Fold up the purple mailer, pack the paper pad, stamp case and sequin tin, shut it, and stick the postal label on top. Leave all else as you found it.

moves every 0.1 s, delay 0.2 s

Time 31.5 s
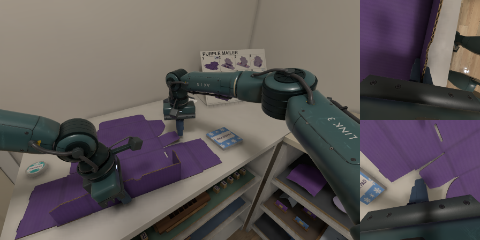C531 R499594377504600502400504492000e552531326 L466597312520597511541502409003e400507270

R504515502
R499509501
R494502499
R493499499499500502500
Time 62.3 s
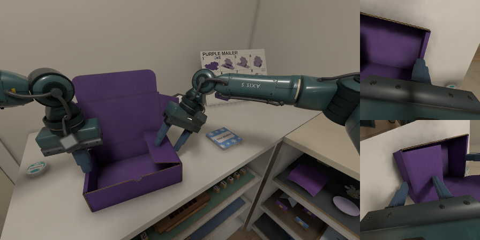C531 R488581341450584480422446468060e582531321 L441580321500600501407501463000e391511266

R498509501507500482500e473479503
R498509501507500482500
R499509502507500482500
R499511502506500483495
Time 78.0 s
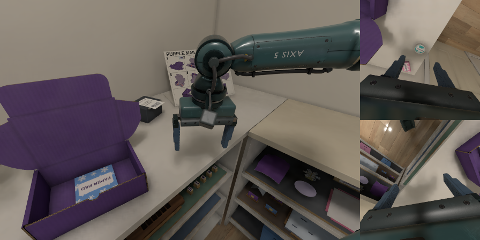C531 R515568327498600507400499492110e587508309 L376561301473594523438501422075e369522218

R551498491497509499500e541521474 L454501529505497500500e501500517
R551498491497509499500e539524472 L459504536503496501500e503495529
R550498491496509499500e535527471 L469509542501494502500e508490540
R548497492496509499500e530528472 L478512548500492504500e513488551
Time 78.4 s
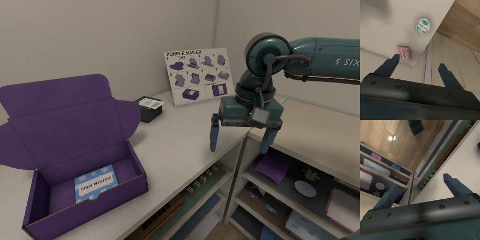C531 R537567323499600504400499505110e606515298 L355561313473592528441507420097e369523222

R530498495 L487515550499492505500e518493557
L491519550498492504500e523499560
L491530542498493503500
L491540533499495503500
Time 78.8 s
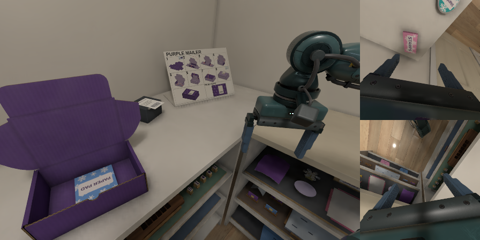C531 R552566320500600500401500515110e618526287 L346566333465591524450503414097e374519242

R500500501500501500500 L490548520500497502500
L491548511500499501500
R500500500 L494532504
hold
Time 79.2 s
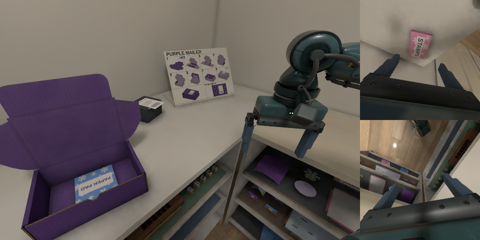C531 R552566321500600500401500516110e618526287 L342584345461590519456500410097e381526261

L500500500
hold
L500501501
L499504505
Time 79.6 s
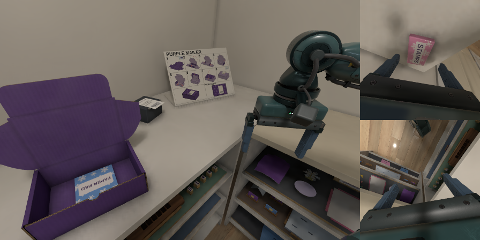C531 R552566321500600500401500516110e618526287 L341589346461590519456500410097e382531263

L499508508500500500482
L499513507
L497513504500500500479
L497512502
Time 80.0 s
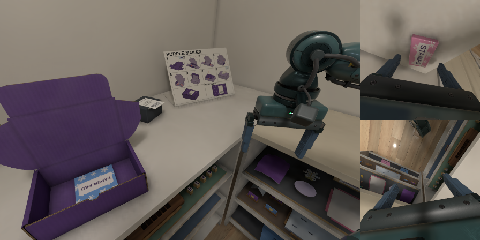C531 R552566321500600500401500516110e618526287 L340592348461590519456500410087e383532265

L498508501
L500505500
L500501500
hold
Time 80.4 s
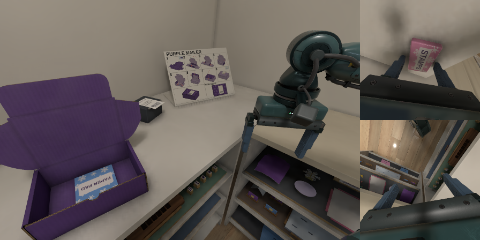C531 R552566321500600500401500516110e618526287 L340596349461590519456500410071e384536268

L499500500500500500481
L500500500
hold
hold
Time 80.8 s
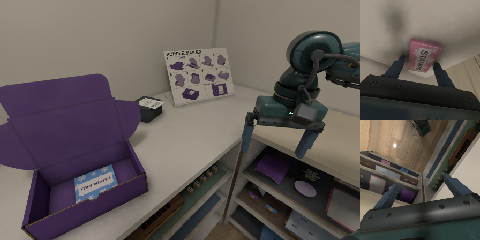C531 R552566321500600500401500516110e618526287 L339597349461590519456500410071e384536268

hold
hold
hold
hold
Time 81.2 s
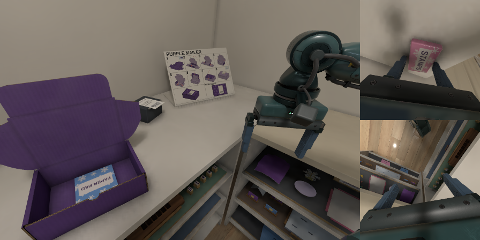C531 R552566321500600500401500516110e618526287 L340597349461590519456500410060e384536268

hold
L500500500500500500495
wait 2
L505477498500500500504
L509454495
L512443490501501499500
L511448484501502499500
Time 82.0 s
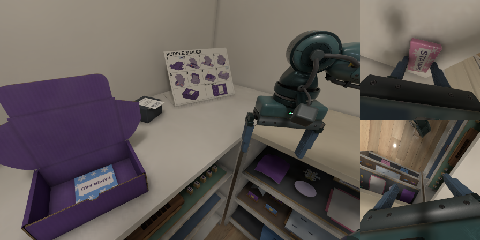C532 R553566321500600500401500516110e619526287 L340593348461590519456500410055e384534266

L509458472501504498500e484474463
L509468460501506497500
L508477453502508496500
L509483450502508495500
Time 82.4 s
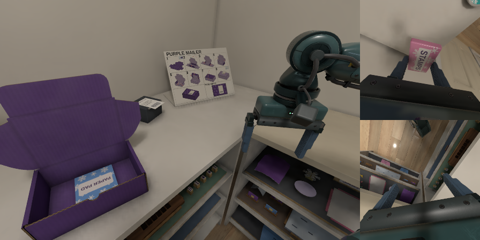C531 R552566321500600500401500516110e618526287 L345571341462590522453502412055e379522255

L516486450501508496500
L525489452499507497500
L535494459497505498500
L543497466496504499500
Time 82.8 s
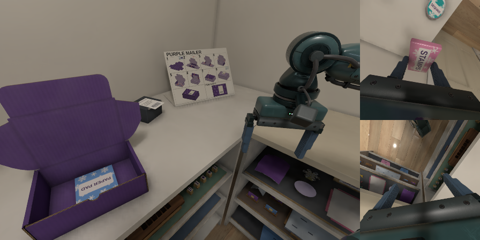C531 R552567321500600500401500516110e619526287 L349563323469591528444507417055e370522230

L548501473494503500500e500500488
L550503477493502500500e502494497
L552503478493501501500e503490503
L553503478494501501500
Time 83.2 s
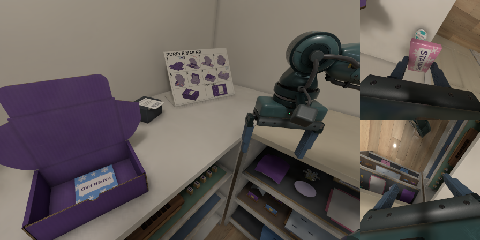C531 R552566321500600500401500516110e619526287 L367561305473593527438504422055e368525218

L554504481494502501500
L555505485494503501500
L556506495496504501500
L555506506498506500500e516472533
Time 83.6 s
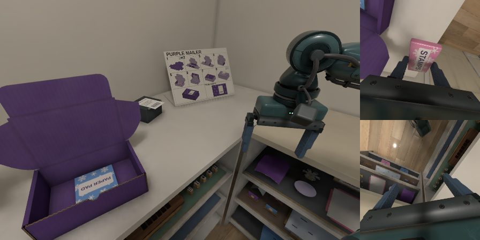C531 R552566321500600500401500516110e618526287 L390562296471594519436496423055e369521220

L551507518501508500500e520472538
L547507529504509500500e521478541
L545508536505510500500e523484543
L543508539505511500500e525489543
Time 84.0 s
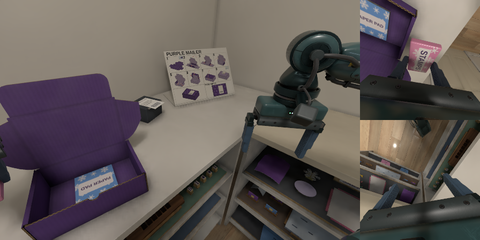C531 R552566321500600500401500516110e618526287 L412564297471594519430493429055e375510233

L543508541506512500500e526492541
L540510539506511499500e525496538
L532523531505508499500e520504533
L523538522504506500500
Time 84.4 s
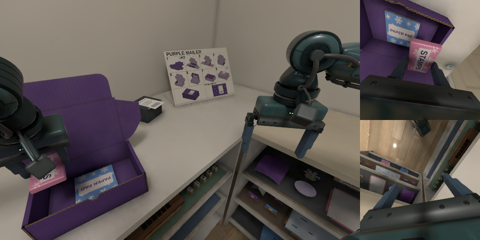C531 R552566321500600500401500516110e618526287 L431567313474592530420497440055e386504251

L512550512
L504552504
L501541500
L501524500500501499515
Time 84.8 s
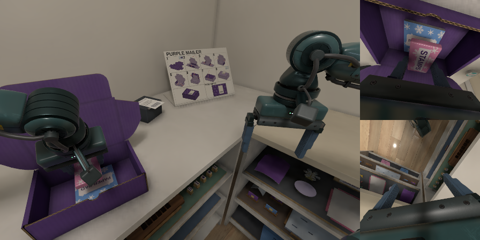C531 R552566321500600500401500516110e618526287 L440578322476590537415499447055e393508264

L501510500
hold
hold
L500500500
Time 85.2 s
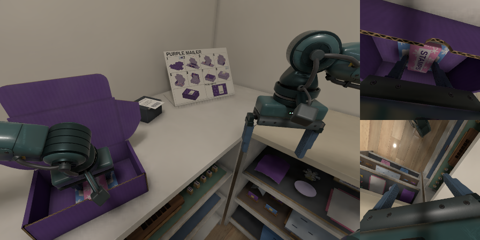C531 R552566321500600500401500516110e618526287 L441593323477590538415500448066e393514268

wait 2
L500477500e501486492
L499454500500499500522
L494446496500499499500
L487452491499500498500
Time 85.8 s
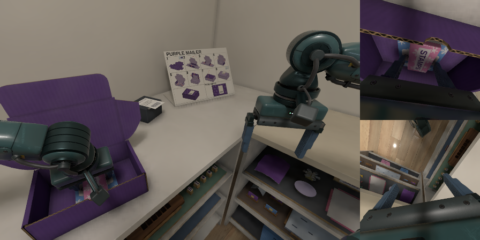C532 R552566321500600500401500516110e619526287 L441590322477590537415500448070e393512267

L475465482497500495500
L464477474496500493500
L457483470496499493500e465515447
L457484470496499493500e471517447
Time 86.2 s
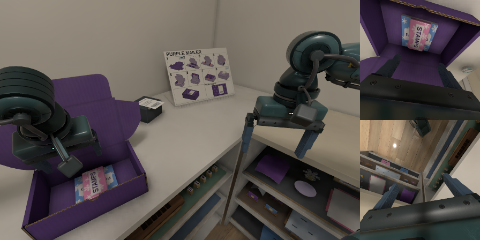C531 R552566321500600500401500516110e618526287 L435570318481591536415503448092e386506254

L458484470496499493500
L457485471496499493500
L455486472495498493500
L453489476494497493500
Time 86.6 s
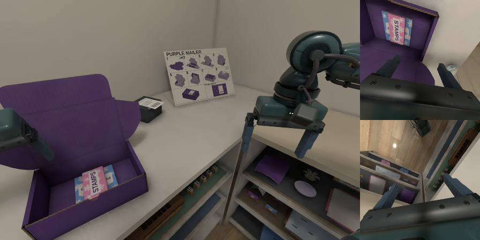C531 R552566321500600500401500516110e618526287 L417562306491595531416509447092e373515232

L451495485493495494500
L448503496492492495500e498508491
L449512508490490497500
L452517517490489499500
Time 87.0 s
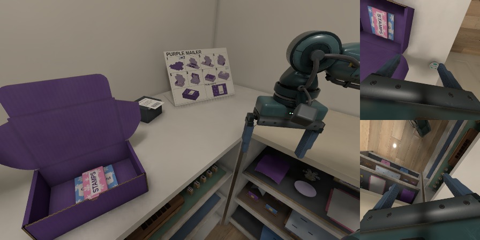C531 R552566321500600500401500516110e618526287 L397557296500597524420514442092e368526217

L455523522489488501500
L459527524490488501500
L466536521492490501500
L475544515494493502500
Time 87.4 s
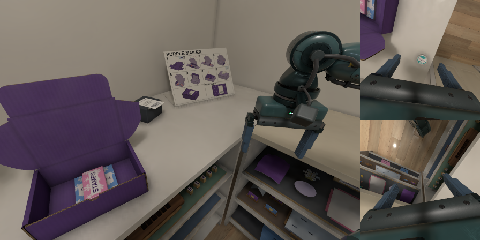C531 R552566321500600500401500516110e618526287 L376564301502600509430508429092e368525223

L486551509497496502500e500509514
L495551504499498501500e499510507
L499533501
L500511500
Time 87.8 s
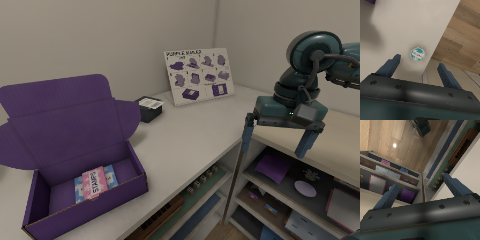C531 R552566321500600500401500516110e618526287 L365582308501600500438500422092e369526233

L500501500
hold
hold
hold
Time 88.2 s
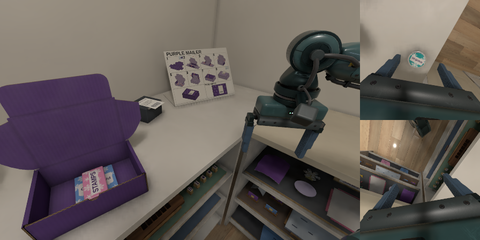C531 R552566321500600500401500516110e618526287 L365590308500600500438500421092e369528233

L500505505
L500510508500500500482
L500514506
L500514502500500500475
L500512500
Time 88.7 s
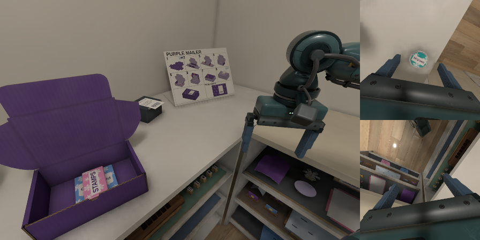C531 R552566321500600500401500516110e618526287 L365592310500600500438500421091e369529235

L500509499
hold
L500501500
L500500501500500500481
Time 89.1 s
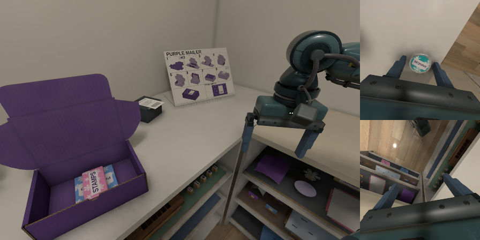C531 R552566321500600500401500516110e618526287 L365598310500600500438500421066e369530236

hold
hold
hold
hold
